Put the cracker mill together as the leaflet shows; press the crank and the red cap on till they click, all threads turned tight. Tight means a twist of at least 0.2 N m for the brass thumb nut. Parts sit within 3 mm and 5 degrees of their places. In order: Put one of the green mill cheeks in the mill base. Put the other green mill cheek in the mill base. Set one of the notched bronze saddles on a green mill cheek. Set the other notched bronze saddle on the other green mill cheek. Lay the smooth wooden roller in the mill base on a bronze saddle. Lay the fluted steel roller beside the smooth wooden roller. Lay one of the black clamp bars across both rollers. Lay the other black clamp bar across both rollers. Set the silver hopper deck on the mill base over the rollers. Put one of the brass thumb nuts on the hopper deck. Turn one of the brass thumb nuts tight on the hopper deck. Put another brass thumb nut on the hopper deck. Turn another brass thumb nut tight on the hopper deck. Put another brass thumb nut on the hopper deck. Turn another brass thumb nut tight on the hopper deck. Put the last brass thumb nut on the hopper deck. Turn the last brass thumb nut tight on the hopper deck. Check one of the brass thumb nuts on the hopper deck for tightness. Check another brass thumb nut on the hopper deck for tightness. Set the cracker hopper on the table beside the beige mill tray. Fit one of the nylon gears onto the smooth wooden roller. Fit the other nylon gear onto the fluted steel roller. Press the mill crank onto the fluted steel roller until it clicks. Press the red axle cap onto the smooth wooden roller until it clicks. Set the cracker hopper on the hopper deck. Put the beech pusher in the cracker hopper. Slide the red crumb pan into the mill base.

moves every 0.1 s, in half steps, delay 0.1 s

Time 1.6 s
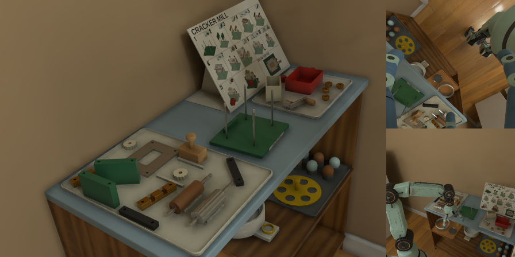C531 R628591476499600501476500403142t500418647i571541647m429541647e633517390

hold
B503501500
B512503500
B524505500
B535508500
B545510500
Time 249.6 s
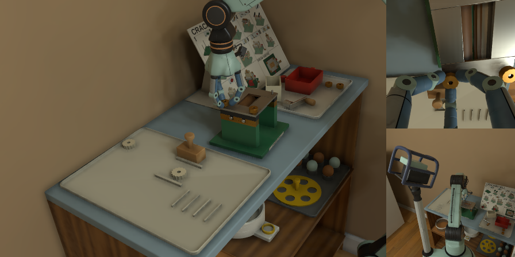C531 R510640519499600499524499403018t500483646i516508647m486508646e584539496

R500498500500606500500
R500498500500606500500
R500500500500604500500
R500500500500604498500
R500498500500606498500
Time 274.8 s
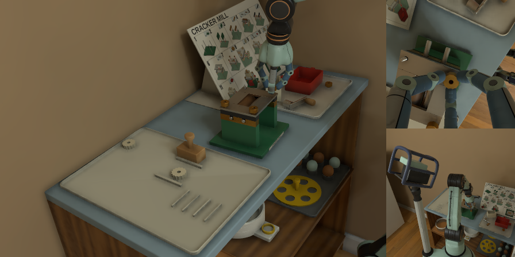C531 R545639532493598517571517432019t500482646i515510646m486509646e609524491

R500506500
R500506500
R500506500t501508497i486491492m512496494
R500500500t501509496i485490491m513495493
Rt501510496i484490491m514495493
Rt501510496
Rt501510496
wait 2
Rt501507497i488493494m510496496
Rt500502499i496498499m503499499
Rt500499500i501501500m499501500
Rt500497500i503501500m497502500
Rt500496500i504502500m497502500
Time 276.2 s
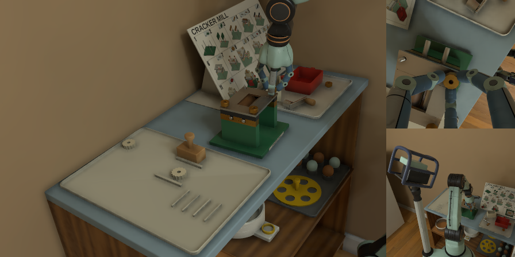C531 R545640532493598517571517432022t500481647i517511647m484509646e609524492

hold
Rt500497500m498501500
Rm498501500
R500500502496500499500i501500500m498501501
R500500502488500496500
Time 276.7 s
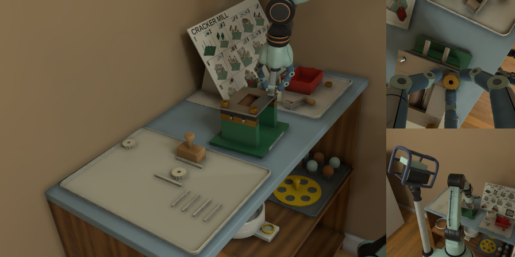C531 R545640532493598516572516432030t500476646i520512647m481511646e609524492

R500502502481500493500
R499502504477500490500m499500500
R499500504477498492500
R500500502487490496500
R500500500496486497500
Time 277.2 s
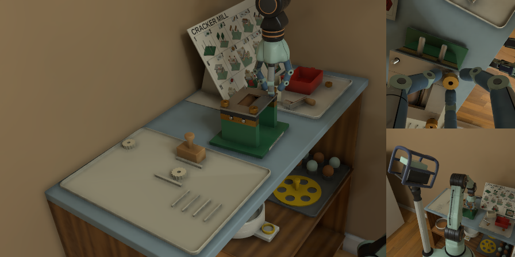C531 R545640532499600499574500433031t500476646i521512647m479512647e605526496

R500500500500490500500
R500500500
hold
hold
Rt500505500i496497500m504498500
hold
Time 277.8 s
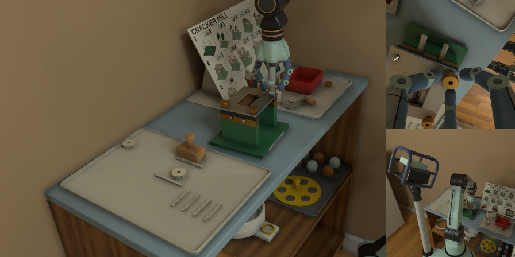C531 R545640532499600499577500437031t500476647i521512647m479512647e605526497

Rt500505500i495497500m504498500
Rt500505500i495497500m504498500
Rt500500499i495497500m504498500
Rt500501499i498499499m501499499
Rt500507497i492495495m508496496
Rt500513495i485492491m514492492
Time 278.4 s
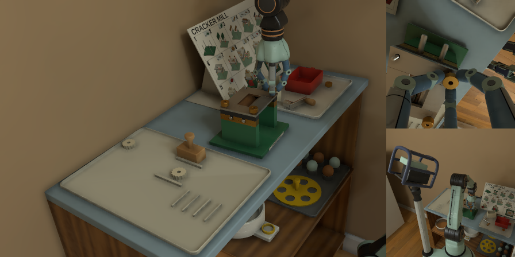C531 R545640532499600499577500437021t500481646i516509647m484509647e605526497

R500500500500510500500t500515493i482490489m517490490
R500500500500548500500
R502500500500588498500
R502498500500602498500m516491491
R500498500500604500500
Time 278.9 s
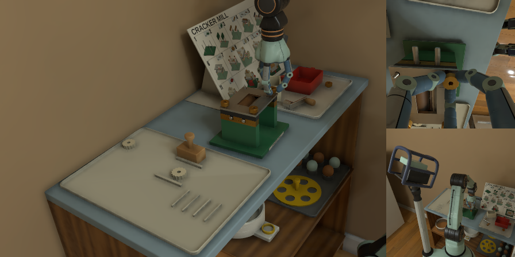C531 R545640532500600499542499409018t500483646i515508646m485508646e605527497

R502500498500604500500
R502500498500606500500
R500498500500606498500
R500498500498604498500
R500500498500604500500
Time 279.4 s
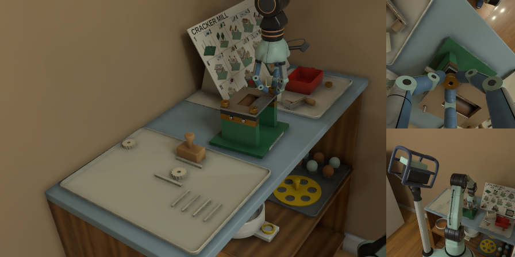C531 R545640532500600499446499416018t500483646i515508646m485508646e605526497

R500500498500604500500
R500498498500606500500
R500498498500604500500i483489490m517492491
R500500498500606500500
R500498500498606500500
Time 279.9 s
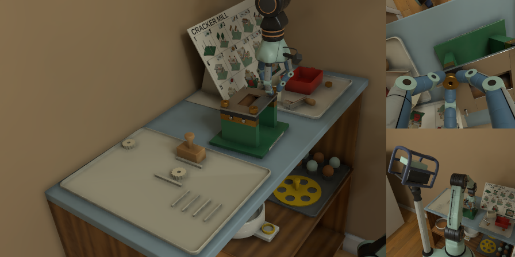C531 R545640532499600500400499509018t500483646i515508646m485508646e605526496

R500498498498606500500
R500500498500604498500
R500498498500604498500
R500498500500604500500
R500500500500606500500
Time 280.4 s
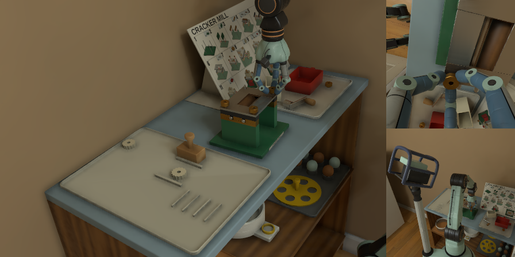C531 R545640532499600499455500589018t500483646i515508646m485509646e605526496

R500498500500606500500
R498498500500606500500
R498500500500604498500
R500498500500606498500
R500498500500604500500
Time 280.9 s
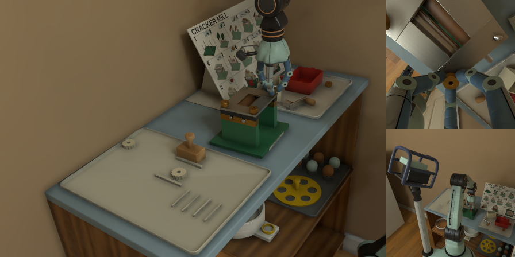C531 R545640532500600499551501586018t500483646i515508646m486509646e604527497

R500500500500606500500
R500498500500606500500
R500498500500604498500
R500500500500606498500
R500500500500604498500
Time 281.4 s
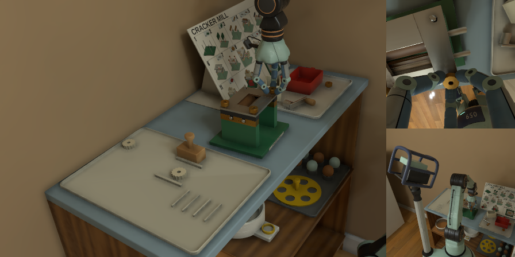C531 R545640532500600499600500503018t500483646i515508646m486509646e604527497

R502498500500594500500
R502498500500558500500
hold
hold
Rt500513494i482490490m515492492
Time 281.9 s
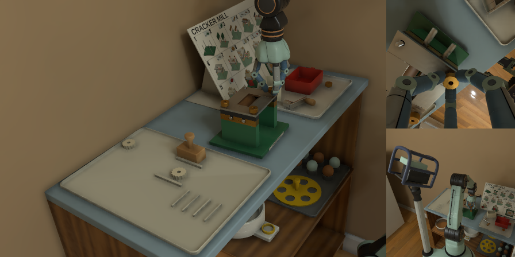C531 R545640532500600499591500459019t500482647i516508647m485509646e605527497

Rt500506498i491495496m507496497
Rt500499500i501500500m499500500
Rt500498500i502501500m498501500
R500500500t500497500i503502500m498502500
Rt500499499
Ri501501500
Ri501501500m499500500
Rt500499501m499500500
R500500500500472500500
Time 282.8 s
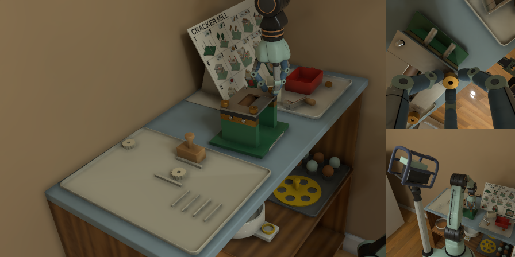C531 R545640532500600499591500459026t500479646i519510647m482510646e605527497

R500500500500430500500i500501500m499501500
R500500500500404500500
R500500500500396502500
R500500500500396502500
R500500500500394500500
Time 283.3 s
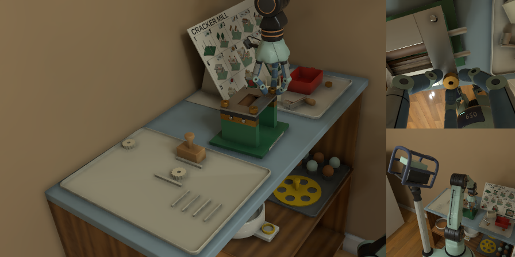C531 R545640532500600499591501541027t500478647i519511647m481511646e605526497

R500500500500394500500
R500500500500394502500
R500500500500396502500
R500500500500396500500
R500500500500396500500
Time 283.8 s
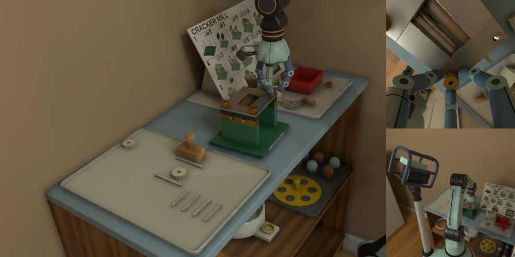C531 R545640532499600500523501597027t500478647i519511647m481511646e605526496

R500500500500396502500
R500500502500396502500
R500500502500396500500
R500500500500396500500
R500500498500396500500
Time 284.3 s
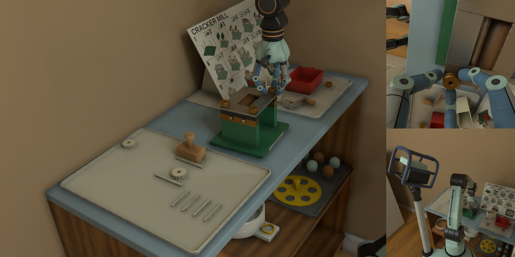C531 R545640532499600499424500565027t500478647i519511647m481511646e605526496

R500500500500396500500
R500500500500394500500
R500500500500398500500
R500500500500396502500
R500500500500398502500
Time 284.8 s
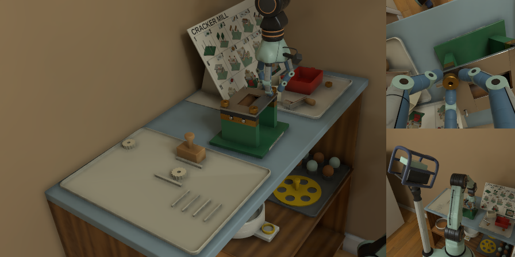C531 R545640532499600499404499472027t500478647i519511647m481511646e605526496

R500500500500394500500
R500500500500394500500
R500500500500396500500
R500500500500396500500
R500500500500396500500
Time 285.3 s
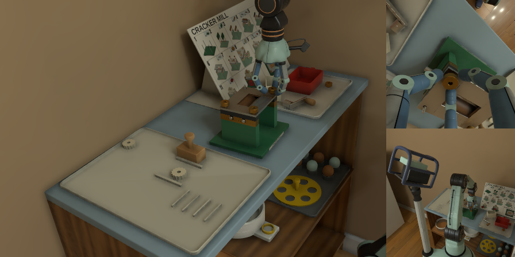C531 R545640532500600499472499404027t500478647i519511647m481511646e605527497

R500500500500394502500
R500500500500396502500
R500500500500396500500
R500500500500396500500
R500500500500424502500
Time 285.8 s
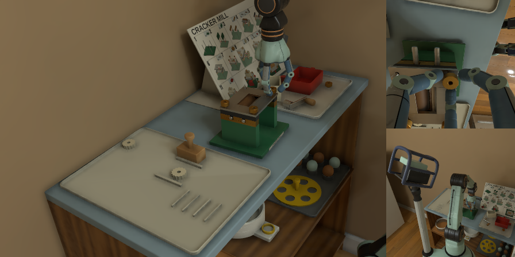C531 R545640532500600499567499425027t500478647i519511647m481511646e604527497

R500500500500468502500
hold
R500500500500500500500
Rt500502500i498499500m501499500
Rt500506500i495497500m504497500
hold
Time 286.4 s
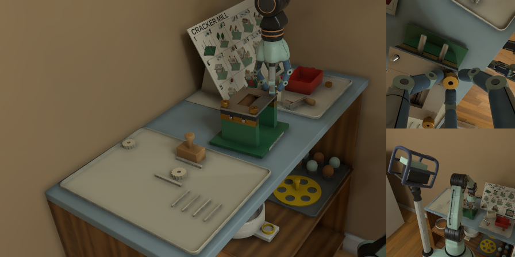C531 R545640532499600499577500436024t500481647i517510647m482510647e605527497

Rt500501500i495497500m504498500
Rt500503499i498498499m501500500
Rt500508496i491495495m508496496
Rt500514494i485491491m514492492
Rt500517492i481489489m518490490
Rm517490490
R500498498500528498500t500514494i483491491m515491492
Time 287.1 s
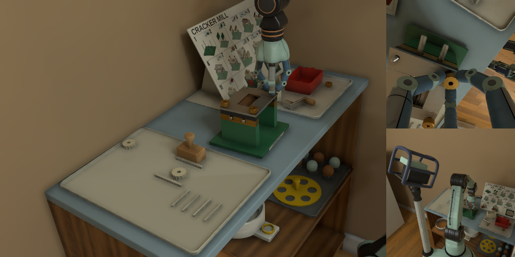C531 R545640532499600499577500436018t500483647i515508647m485509646e605527497

R500498498500570498500t500515493i482490490m517490490
R500500498500596500500
R500500498500604500500i481491489m516489490
R500498498500608498500
R500500498500604498500
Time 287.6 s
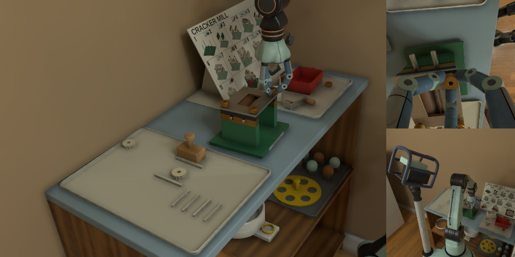C531 R545640532499600499513499401018t500483647i515508647m485509646e605527497

R500500498500606498500
R500498498498606498500
R500498500498606500500
R500500500500604500500
R500500498500606498500
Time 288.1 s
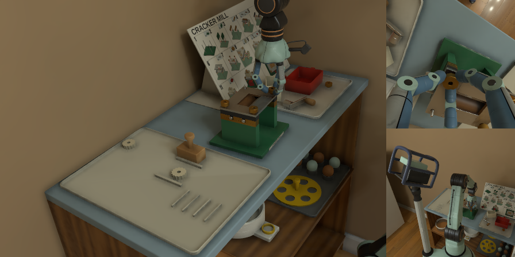C531 R545640532500600498430498428018t500483647i515508646m485509646e604527497

R500498498500604498500
R500498500500604500500
R500500500500604500500
R500498500498606500500
R500498500498604498500i481492490m516489490
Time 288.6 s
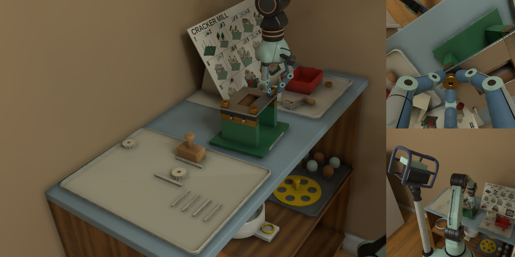C531 R545640532499600499405500530018t500484647i515508646m485509646e605526497

R500500500500606498500
R500500500500606498500
R500498500500604500500
R500498500500606500500
R502498500500604498500
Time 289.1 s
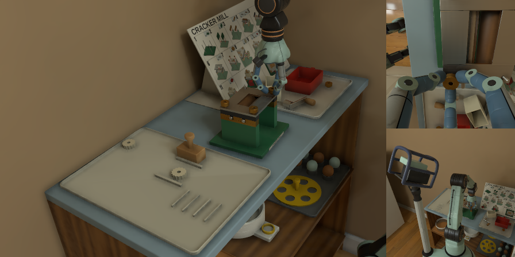C531 R545640532499600499474501597018t500484647i515509647m485509646e605526497

R502500500500606498500
R502500500500606500500
R502498500500604500500
R502498500500604498500
R502500498500604498500
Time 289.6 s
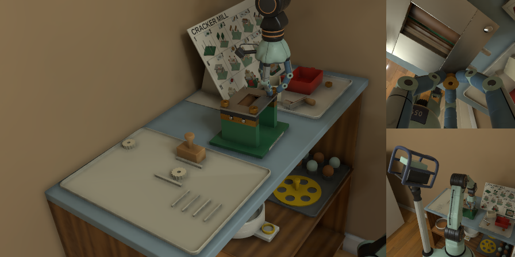C531 R545640532499600499560502580018t500484647i515509647m485509646e605526497

R502500498500604498500
R502498498500606498500
R502498498500604498500
R502498498500606500500
R502500498500580500500
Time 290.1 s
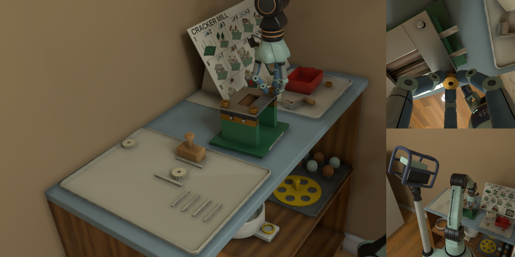C531 R545640532499600499599500483018t500484647i515509647m485509646e605526497

R500498498500534500500
R500498498
hold
Rt500514493i482492490
Rt500507497i491496496m508495496
Rt500499500i501500500m499500500
Rt500498500i502501500m498501500
Rt500496500i503502500m496502500
hold
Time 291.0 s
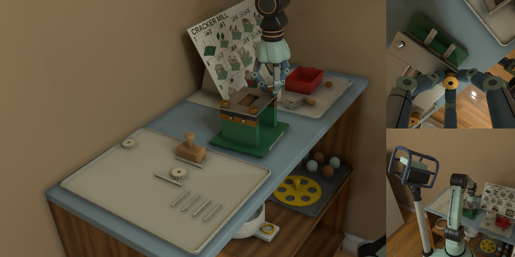C531 R545640532499600500591501459023t500481647i517510647m483510646e605526496

Rm499501500
hold
hold
R500500500500472500500
R500500500500428500500
R500500500500404500500m499500500
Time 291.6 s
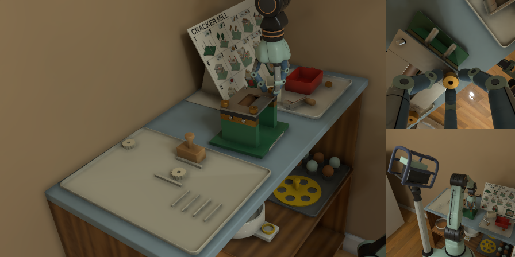C531 R545640532499600499594501467027t500478647i519511647m482511646e605526496

R500500500500396500500
R500500500500394502500
R500500500500394502500
R502500500500398502500
R500500500500394500500
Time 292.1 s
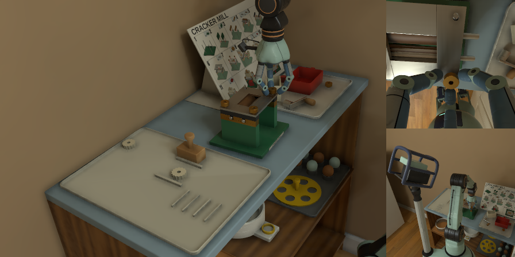C531 R545640532499600499575501567027t500478647i519511647m481511646e605526496

R500500500500394500500
R500500500500396502500
R500500500500398502500
R500500500500396500500
R500500500500396500500
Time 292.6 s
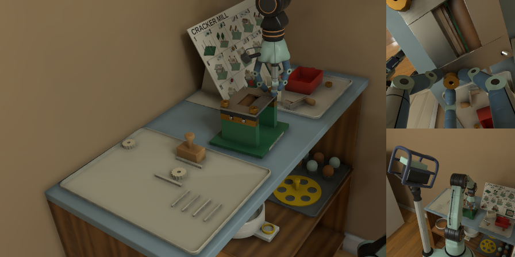C531 R545640532499600499493501600027t500478647i519511647m481511646e605526496

R500500500500396502500
R500500500500396502500
R500500500500394500500
R500500500500396500500
R500500500500394502500
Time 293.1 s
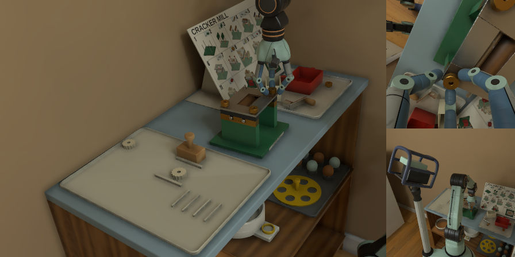C531 R545640532499600499408500539027t500478647i519511647m481511646e605526497

R500500500500396502500
R500500500500396500500
R500500500500396500500
R500502500500394502500
R500500500500396502500
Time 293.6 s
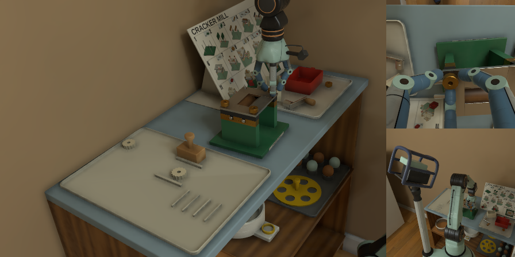C531 R545640532500600498412499452027t500478647i519511647m481511646e605527497

R500500500500394500500
R500500500502392500500
R500500500500396502500
R500500500500396502500
R500500500500398502500
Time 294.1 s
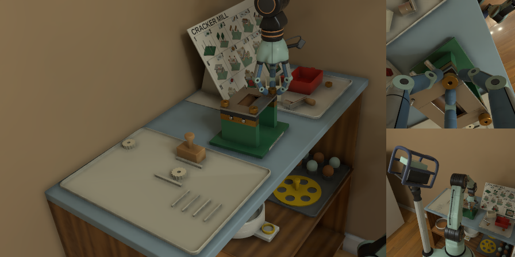C531 R545640532500600498503498400027t500478647i519511647m481511646e604527497

R500500500500394502500
R500500500500396502500
R500500500500422500500
R500500500502468500500
hold
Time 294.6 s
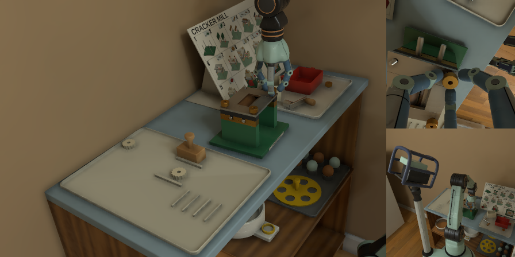C531 R545640532500600499577499436027t500478647i519511647m481511646e604527497

R500500500500500500500
hold
Rt500502499i498499499m501500500
Rt500506499i495497499m504498500
Ri495497500
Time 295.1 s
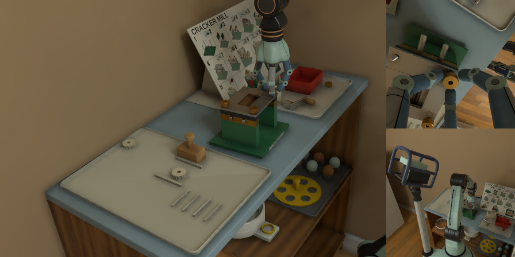C531 R545640532500600499577500436026t500479647i518510647m481511646e604527497

Rt500502500m504498500
Rt500499500i501500500m502499500
Rt500506497i493495496m506496497
Rt500512495i486492492m512493493
Rt500514494i484491491m514492492
Rt500510495i488492493m511494494
R500498500500528500500t500510496
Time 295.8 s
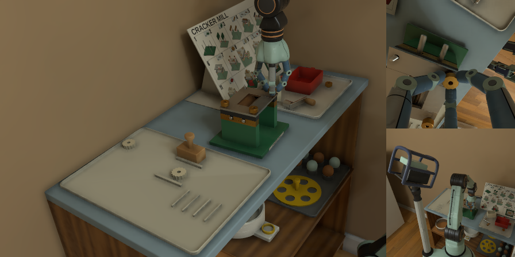C531 R545640532500600499577500436018t500483646i515509646m485509646e604527497

R500498500500570500500m510493495
R500500500500596500500
R500500500500604500500t500511495i487492493m510492494
R500500500500604498500t500512494i485491492m512491493
R500500500500606498500t500514494i484490491m514490492
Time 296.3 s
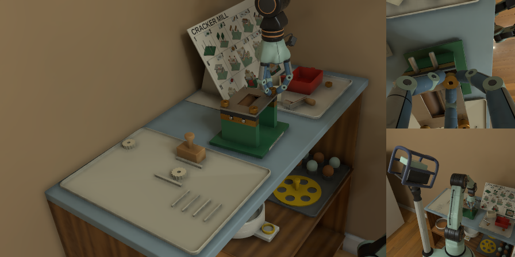C531 R545640532500600499503499400018t500483646i515509646m485509646e604527497

R500500500500604500500t500514493i483489490m515490491
R500498500500604500500
R500498500500604498500m515489491
R500500500500604498500
R500500500500602500500
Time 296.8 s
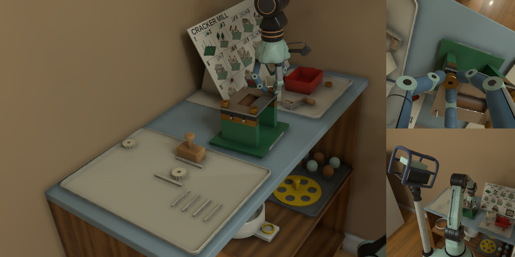C531 R545640532500600499417500444018t500483646i514509646m485509646e604527497

R500498500500604500500
R500498500500606500500
R500500500500604498500
R500498500500606498500
R500498498502606500500
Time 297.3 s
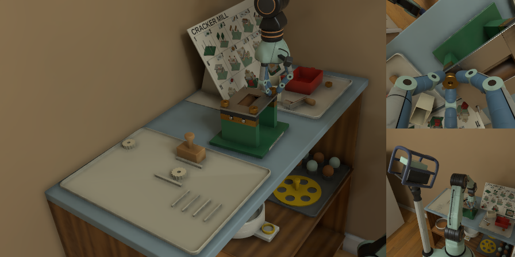C531 R545640532500600499408500539018t500483646i514509646m485509646e604527497

R500500498502604500500
R500500500500604500500
R500498500500604500500
R500498498500606500500
R500500498500606500500i485488490m514489491
